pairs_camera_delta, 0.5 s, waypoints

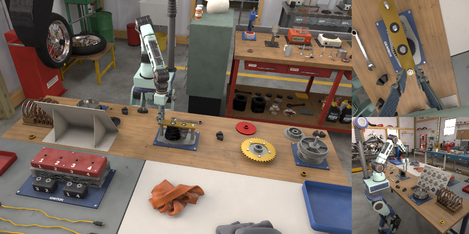R -85 7 1649, -3 81 58, -24 56 -79, 27. Base. Camera 1111, 3 -82 -58

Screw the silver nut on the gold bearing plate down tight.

position x=+0 y=+1 z=+0 rotation rx=+2.3 ry=-51.9 rz=-37.1 | base forward=+0 left=+0 turn_left=+0.0
